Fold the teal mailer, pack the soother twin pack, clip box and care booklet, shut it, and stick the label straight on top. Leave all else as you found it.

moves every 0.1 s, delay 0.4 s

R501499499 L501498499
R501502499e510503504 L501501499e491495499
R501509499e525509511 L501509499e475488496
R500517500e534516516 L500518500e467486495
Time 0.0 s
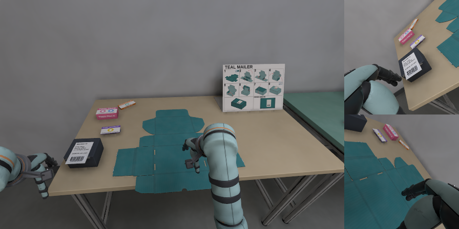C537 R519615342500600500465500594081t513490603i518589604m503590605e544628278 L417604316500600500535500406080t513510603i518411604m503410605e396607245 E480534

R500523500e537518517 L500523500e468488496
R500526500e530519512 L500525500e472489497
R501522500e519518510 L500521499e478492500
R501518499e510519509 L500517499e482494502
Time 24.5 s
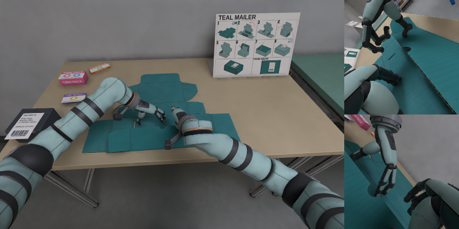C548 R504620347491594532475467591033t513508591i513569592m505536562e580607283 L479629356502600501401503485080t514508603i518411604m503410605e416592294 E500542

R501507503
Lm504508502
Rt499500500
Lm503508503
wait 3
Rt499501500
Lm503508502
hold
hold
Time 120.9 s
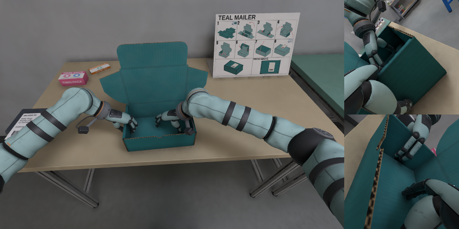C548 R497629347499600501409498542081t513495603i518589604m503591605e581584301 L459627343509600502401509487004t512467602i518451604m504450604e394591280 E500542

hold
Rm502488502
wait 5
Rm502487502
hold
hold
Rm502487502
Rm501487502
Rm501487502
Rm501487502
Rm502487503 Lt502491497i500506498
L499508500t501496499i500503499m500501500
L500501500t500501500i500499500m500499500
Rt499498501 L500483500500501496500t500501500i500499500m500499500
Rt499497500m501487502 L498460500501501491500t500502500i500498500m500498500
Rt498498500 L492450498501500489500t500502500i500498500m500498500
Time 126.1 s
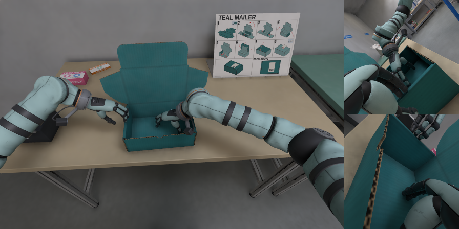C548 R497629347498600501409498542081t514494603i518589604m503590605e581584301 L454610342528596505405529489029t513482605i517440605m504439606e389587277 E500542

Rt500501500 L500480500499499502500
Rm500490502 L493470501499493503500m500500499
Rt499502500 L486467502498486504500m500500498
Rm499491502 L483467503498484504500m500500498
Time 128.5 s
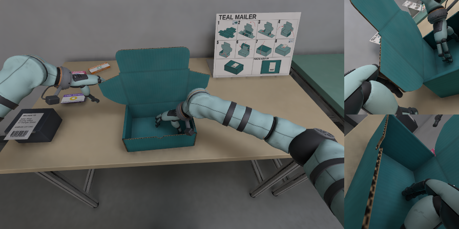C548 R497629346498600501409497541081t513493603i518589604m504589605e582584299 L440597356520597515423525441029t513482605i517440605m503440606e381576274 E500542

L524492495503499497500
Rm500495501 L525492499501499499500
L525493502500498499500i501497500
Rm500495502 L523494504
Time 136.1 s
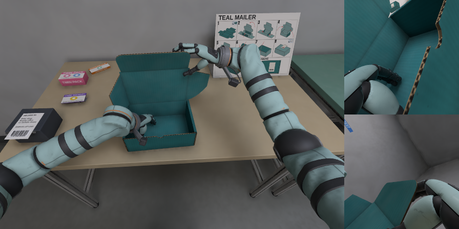C548 R507569364415552506448416486060t517503605i517576605m503576605e574586301 L477629344501600503457503410080t513510603i518411604m503410605e403595284 E500542

R501526500509497501500t491494499i502494501e490506498
R500529502501502501500t492493499i503492501e495512493
R501520502499503501500t494493499i503490502 Lm502500501
R501509502t495493499i503489501m501498500
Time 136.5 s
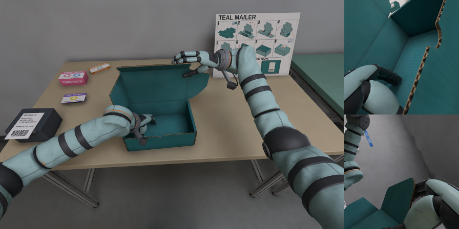C548 R508573362412548507454421460058t515507605i515580605m503576605e567586303 L477629344501600503457503410080t513510603i518411604m503410605e403595284 E500542

R500504502t496493499m501496500
Rt497492498i502491500 Lt499500500
Ri501492500
Rt498493499m501496500 Lm501500501
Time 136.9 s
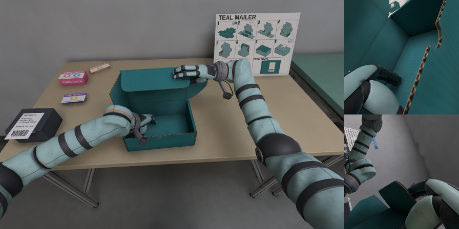C548 R508582362411544510456422455061t510506605i517579605m503579605e565590301 L476629344501600503457503410080t513510603i518411604m503410605e403595284 E500542

hold
R501501502499500499500t499495500
Rt499496499
R502500501t499494499i500498501m500500499
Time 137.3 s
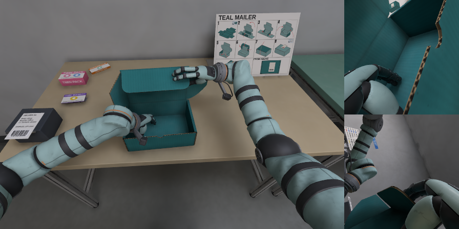C548 R507583362411544510456423454061t510503604i519575605m503577605e565590301 L477629344501600503457503410080t513510603i518411604m504410605e403595284 E500542

R510489502499498499500t499488499i500505502m500507500 Lm502500501
R519477503497497498500t500484497i500511500m500514500
R521478503493500499500t501486496i499510498m500513500
R519484502490504500500t500491496i499508497 Lm501500501
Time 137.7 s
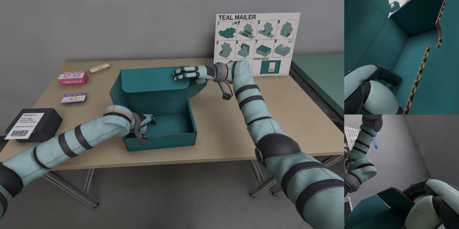C548 R507583362411545510456422455062t511500604i519574605m504576605e565590301 L477629344501600503457503410080t513510603i518411604m503410605e403595284 E500542

R518488502489506500500t500497498i499507497
R517489503488506500500t501504502i500506498 Lt498499500
R517489503488506500500t503506503i500503499
R516489503489506499500t502506503
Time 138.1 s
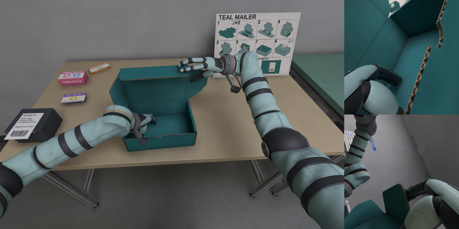C548 R513576362412546506456421458081t512486602i518584606m504588605e568586302 L477629343501600503457503410080t513511603i518411604m504411605e403595284 E500542

R515496504490508495500t500504501
R513503505492510490500t499502501
R511506506494510487500 Lt499498500
R511506506494510486500
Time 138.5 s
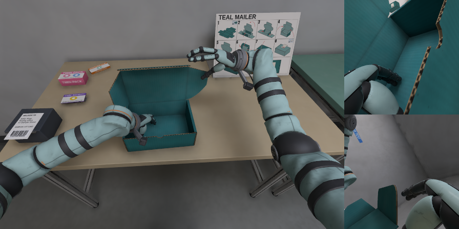C548 R521571363412548506452415477081t513486602i518589604m504590605e574588300 L477629343501600503457503410080t512511603i518411604m503410605e402595284 E500542

R511506506494510486500
R511506507494510487500 Lt499497501
R511506507494510487500 Lt500496501
R511507507494510486500
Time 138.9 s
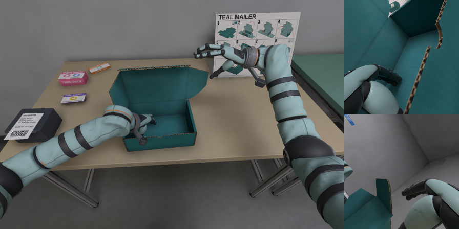C548 R527572365421560511439421495081t513489603i518589604m504590605e581588298 L476629343501600503457503410080t512511603i518411604m503410605e402595284 E500542

R511506507494511486500 Lt500495501
R511506507494511486500 Lt500495501
R511506506494510486500 Lt500495501m502501502
R510509506494509487500 Lt500495501
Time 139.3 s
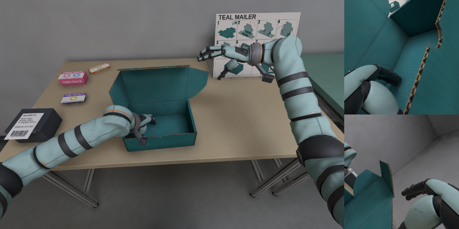C548 R532575368437576515425436513081t513489603i518589604m504590605e588586296 L476629343501600503457503410080t512511603i518411604m503410605e402595284 E500542

R506522505496506492500 Lt500495501
R501537503
R499544498500501499500
R498543493
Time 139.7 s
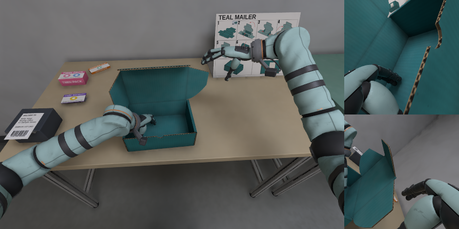C548 R538579371458589516416455531081t513489603i518589604m504590605e593581297 L476629343500600503457502410080t513509603i518411604m503409605e402594284 E500542

R500527483
R500509473500501500500 Lt499498499m502502501
R496499471500502502500
R491497475501502504500i501500500
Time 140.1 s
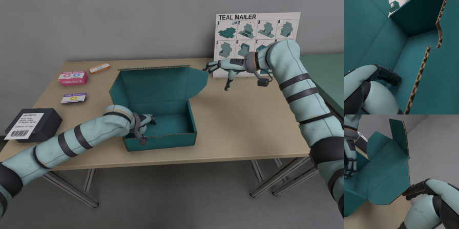C548 R539593372466593515415463537081t513489603i518589604m504590605e593586294 L476629343500600503457503410080t513508603i518411604m504410605e403594284 E500542

R485498479504501509500 Lt500496501
R481498483506501513500
R480496487505501510500
R478493489502501504500i503503499 Lm502501502
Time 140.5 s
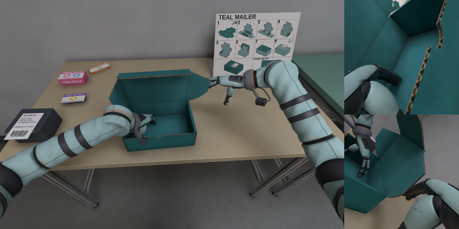C548 R538600362465592516416462539081t513489603i517589604m504590605e597594285 L476629343500600503457502410080t513509603i518411604m504410605e402594284 E500542

R476492493500501501500i503504499e490505502
R476493496500501500500i503505498e487504505
R477495499500501500500i503505498
R479495501500501500500i502504498
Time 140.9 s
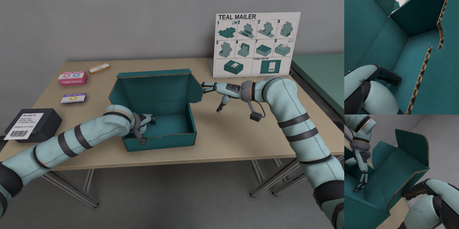C548 R531599354453585524424448538081t513489603i516586605m504590605e596603277 L476629343500600503457502410080t513509603i518411604m503411605e402594284 E500542

R486497503500501500500
R494499502i500503499m500501500
R510500498500499500500i499502499m500502500
R526500493500498500500i499501500 Lt501497500
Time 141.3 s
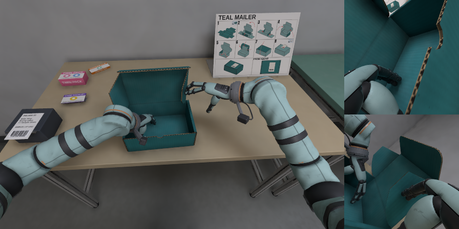C548 R521596352453585525425447540081t513489603i518587605m504590605e592605279 L476629343500600503457502410080t513508603i518411604m504410605e402594284 E500542

R535501494500497500500i499500500
R538501495500497500500i499500500 L500508499
R534504486 L500503499m501502501
R526507476e517506473 L500494499
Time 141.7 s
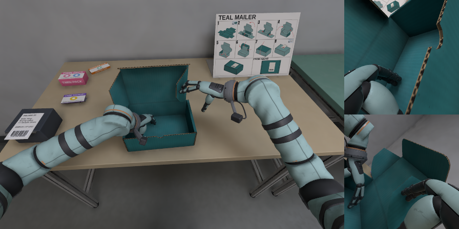C548 R520596352453585525425447540081t513489603i519589604m503589605e591604279 L477629343500600503457503410080t513508603i518411604m504410605e403594284 E500542

R514504480 L500474496t500501501m501502501
L500452493t500504501m500501500
L500444491m499499499
L500445492t500503500
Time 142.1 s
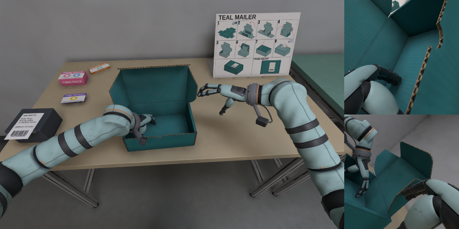C548 R535597348452585524424447538081t513489603i518589604m503590605e601603271 L476629343500600502457502410080t513506603i518411604m504410605e402594284 E500542

L499464495
R500499499
L500497499
hold
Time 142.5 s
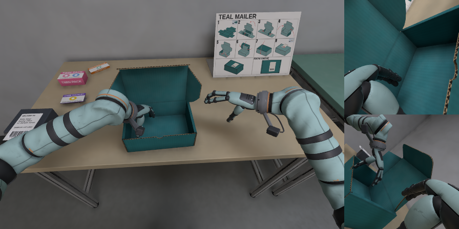C548 R538598342452585524424447538081t513489603i518589604m503590605e604605265 L477612340500600501457501410080t513509604i518411604m504412606e401586288 E500542

hold
hold
R500499498 L499499498
hold
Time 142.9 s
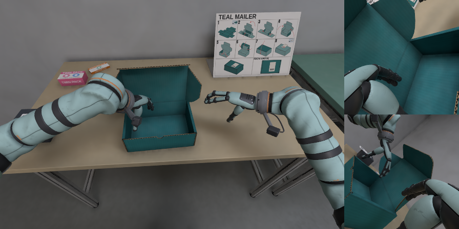C548 R538598342452585524424447538081t513489603i518589604m503590605e604605265 L477604339500600500457500410080t513510603i518411604m504411605e400580291 E500542

L499498498
hold
hold
hold
R511496494496506496500 L486499479t500499500m500501500
